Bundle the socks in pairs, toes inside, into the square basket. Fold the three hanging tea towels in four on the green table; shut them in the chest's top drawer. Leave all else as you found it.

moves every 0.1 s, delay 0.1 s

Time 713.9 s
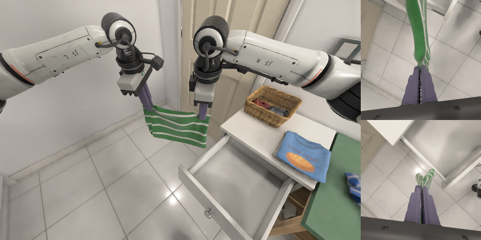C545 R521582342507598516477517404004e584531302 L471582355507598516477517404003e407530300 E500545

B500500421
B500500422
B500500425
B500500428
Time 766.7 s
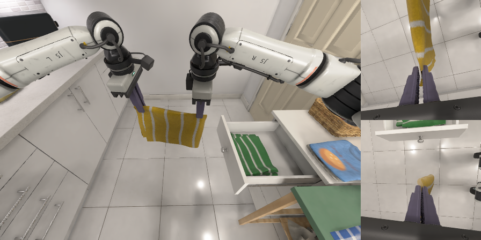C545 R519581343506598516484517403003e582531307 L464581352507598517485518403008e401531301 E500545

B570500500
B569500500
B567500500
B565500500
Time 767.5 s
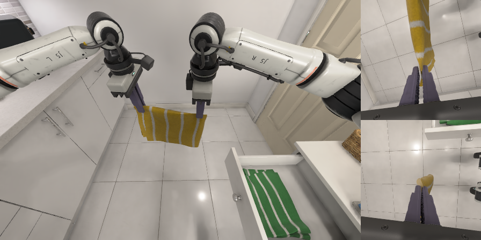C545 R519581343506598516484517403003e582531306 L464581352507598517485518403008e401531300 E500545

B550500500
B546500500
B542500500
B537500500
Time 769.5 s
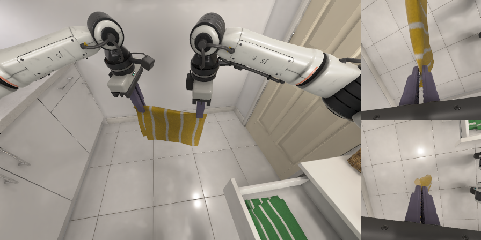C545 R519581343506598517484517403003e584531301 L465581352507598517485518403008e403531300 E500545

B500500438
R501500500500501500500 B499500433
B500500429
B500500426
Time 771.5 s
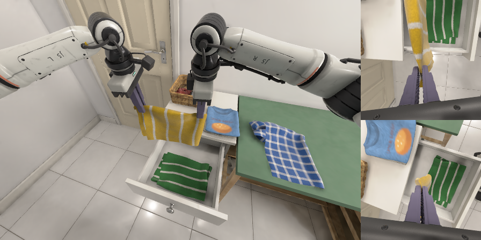C545 R519581343506598517484517403003e584531302 L465581352507598517484518403008e402531299 E500545

B500500467
L499500500 B500500474
B500500482
R499499500 B500500489
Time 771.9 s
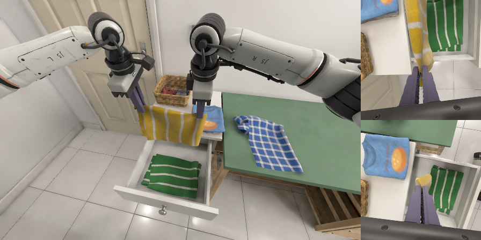C545 R519581343506598517484517403003e583531303 L465581352507598517484518403008e401531298 E500545

L499500499
R499500500
L499499500
hold
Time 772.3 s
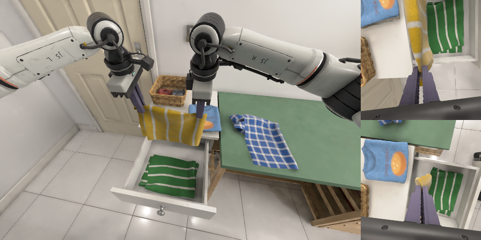C545 R519581343506598517484517403003e582531303 L464581352507598517484518403008e401531297 E500545

hold
hold
hold
hold
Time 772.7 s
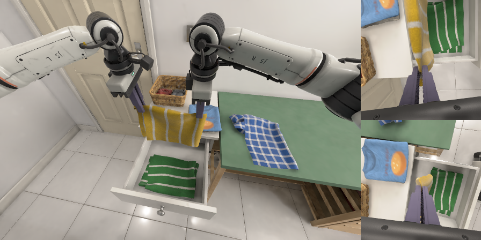C545 R519581343506598517484517403003e582531303 L464581352507598517484518403008e401531297 E500545

hold
hold
hold
hold
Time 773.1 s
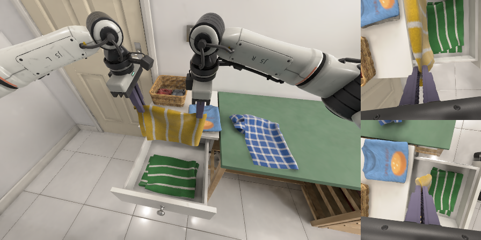C545 R519581343506598516484517403003e582531303 L464581352507598517484518403008e401531297 E500545

hold
R501510498501500500500 L501511499
R501521496 L502521498501500500500e495507498
R502527495501500500500e504504500 L502527498502500500500e494509497
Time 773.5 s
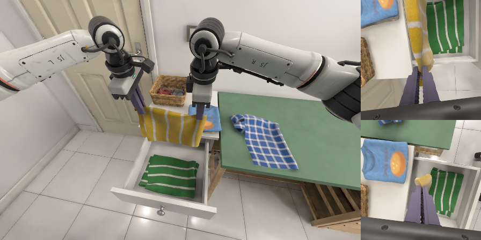C545 R519587342506598517484518403003e583534303 L465587352507598517484518403008e400534297 E500545

R502528496502500500500e506513498 L502528498502501500500e498505498
R503530497502501500500e505523498 L501530498502501500500e497516497
R502530498502501500500e503529497 L502530499502500499500e496518496
R501531498502500499500e500533496 L501532499502500499500
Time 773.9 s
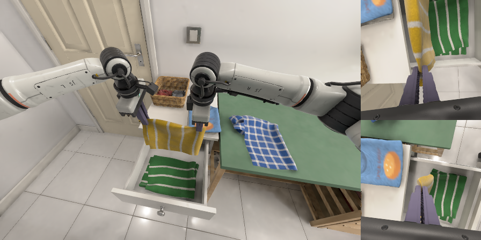C545 R520601341507598520483521404003e585543302 L466601351507598520483521404008e398540296 E500545

R502531499503500499500e500530495 L501531500
R501531501e502525494 L501531501502500500500
R501531503502501500500 L501530503503500500500
R502530510502501500500 L502529510
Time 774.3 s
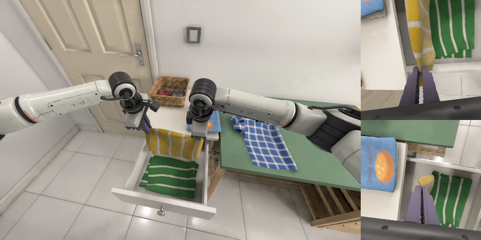C545 R520615341508597523483524404003e585554300 L466615351507597523483524404008e398546295 E500545

R503528516503500500500 L502528516502500499500
R503526516 L503526515
R502525511502500500500 L502525511502500500500
R501524503 L501523504
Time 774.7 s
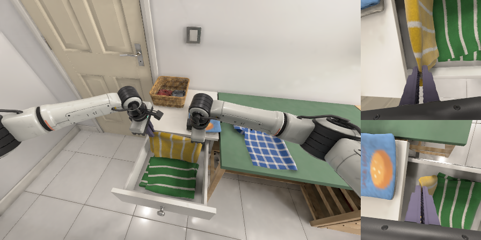C545 R522627348508596526483527405003e584559298 L467627357508596525483526405008e402552296 E500545

R500521497 L499521498
R499512497 L499512496
hold
L500500500
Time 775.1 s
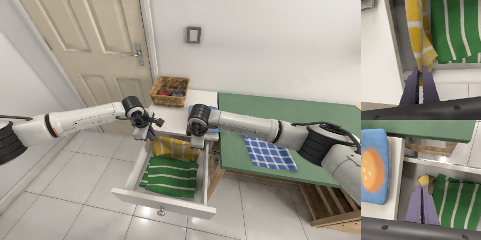C545 R521633347508596526483527405003e584562297 L467633357508596526483527405008e402555295 E500545

hold
hold
hold
hold
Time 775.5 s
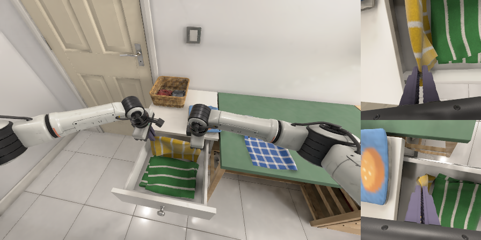C545 R521633347508596526483527405003e584562297 L467633357508596526483527405008e402555295 E500545

hold
hold
hold
hold
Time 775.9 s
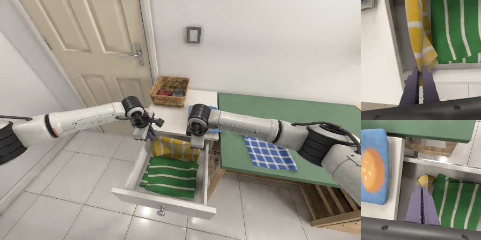C545 R521633347508596526483527405003e584562297 L467633357508596526483527405008e402555295 E500545

hold
R499504493 L499504493
R498508485499500500500 L497508485499500500500
R498510481498500500500 L496510481
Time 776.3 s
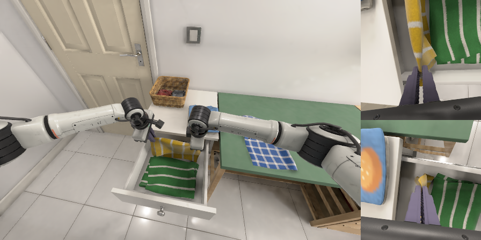C545 R521634344508596526483527405003e584563297 L466635354508596525484526405008e401555294 E500545

R497511480497500500500e500516493 L496511480498500500500
R497513479e499524489 L496513479
R496514478498500500500e498525487 L496515479498501501500
R496515478498500500500e498523487 L496516479497501501500
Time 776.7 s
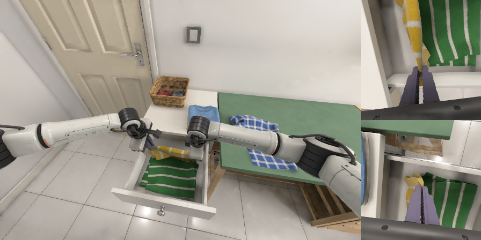C545 R519640334508597522483523404003e584572292 L465640344508597523483524404008e397558291 E500545

R496517478498500500500e497523486 L496517478497500500500
R497518479497500500500e497522486 L496518478497500500500
R497519479497500500500e498519486 L496518479497500501500
R497520479497500501500e498518486 L496520479497500501500
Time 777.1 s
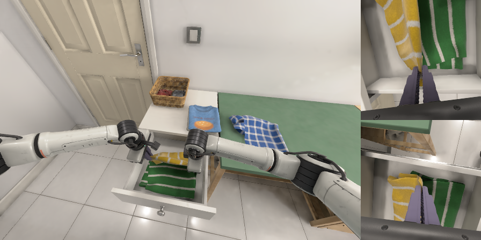C545 R518648325507598518483519403003e583582286 L463648335507598519483520403008e395561288 E500545

R497521480497501501500e498516487 L496521481497500501500
R497522482496501500500e497513490 L497522482496500501500
R497523483495500501500 L497523484495500501500
R497523484495500501500 L497523484494500501500
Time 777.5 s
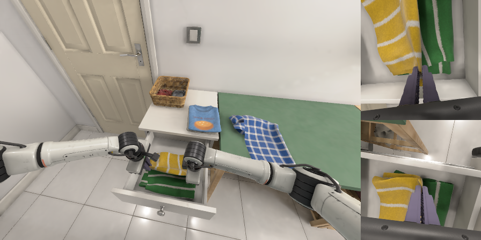C545 R516657316506599512483513402003e582587281 L461658327506599513483514402008e395565286 E500545

R498522485495500501500 L497521484494501501500
R497518483494500501500 L497518484495501501500
R497514482494500501500 L497514483495500501500
R497511481495500501500 L496511481495500501500
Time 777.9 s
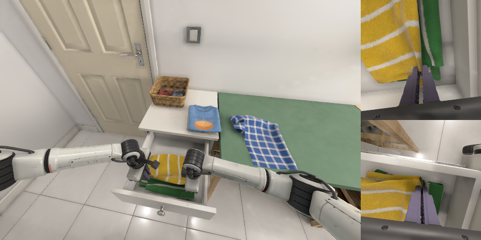C545 R515666309505600504482505402003e581591278 L460666319504600504482505402008e396568285 E500545

R497508482495501501500 L496508481495500501500
R498504488 L498504488
R500501496499500500500 L499501496499500500500
hold
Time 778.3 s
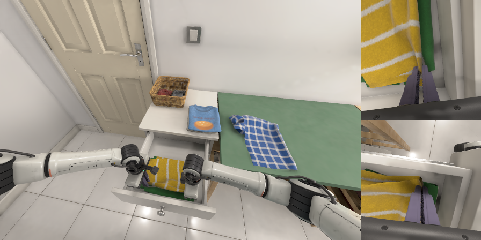C545 R514668304504600500482500402003e581592277 L459668314503600500482500402008e396569284 E500545

hold
hold
R500500498500500500510 L500500499500500500505
R499499497500500500517 L499500497500500500512
R499499496 L499499496
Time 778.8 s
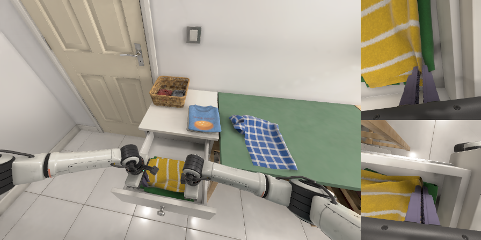C545 R514668303504600500482500402003e581592276 L459668313504600500482500402008e395569284 E500545

R500499496500500500527 L499499496500500500522
R500500495 L500499496
R499498495 L500498495
R499493494e498504494 L499493493
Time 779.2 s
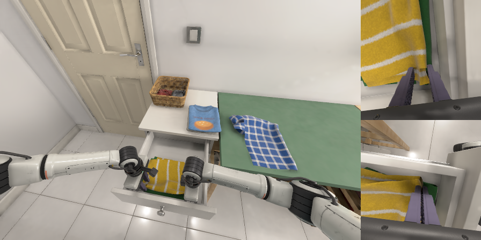C545 R513667301504600500482501402007e581593276 L459667312504600500482501402030e394569283 E500545

R499487493e498506492 L499487493
R498481495e498504495 L499481496
R499477498e498502499 L499477498
R500475500e498500501 L500475500
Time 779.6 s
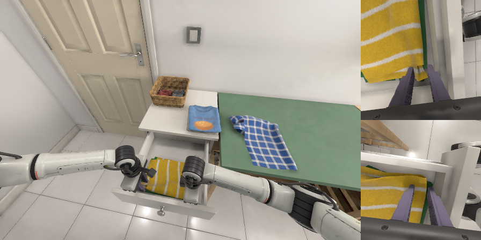C545 R513659299503600500482501402030e581595273 L458660309504600500482501402030e391565282 E500545

R500475501e497499502 L500475501
R501474505e497497506 L501473505
R502472509 L502471509
R502470511 L502470510
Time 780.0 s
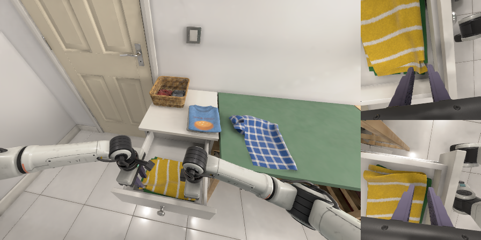C545 R514647301503600500482501402030e581593276 L459647312504600500482501402030e389560283 E500545

R501470511 L502470510
R501470510 L502470510
R502472510 L502472510
R502483506 L501483506e501488505
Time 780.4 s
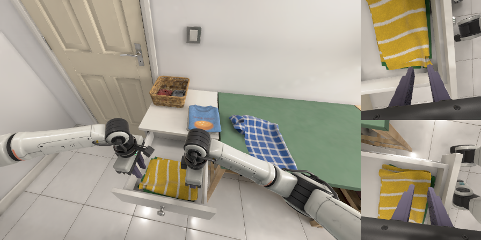C545 R514634306503600500482501402030e579589281 L459634316504600500482501402030e389555286 E500545

Le501493503
hold
hold
hold
R500496503500495500500 L498497502
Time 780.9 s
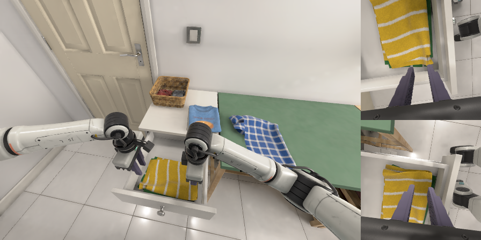C545 R514633306504600500482500402030e579588282 L459633316504600500482500402030e389553286 E500545

R500492506499490500500 L496495503
R501491507499488500500 L494494504
R501491507500487501503e505488509 L494493504500500500503
R501491506500486501500e508482512 L494493504
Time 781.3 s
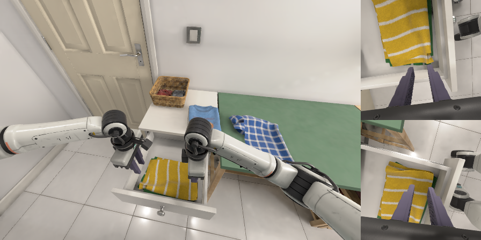C545 R515629309503600499497500400030e580584285 L458631318504600500482500402030e388551286 E500545

R500491506500486501500e508479514 L494493504
R499491507500486501500e507478514 L494493504
R500490507499485500500e506478513 L493493504
R500490507499485500500e505478513 L493493504
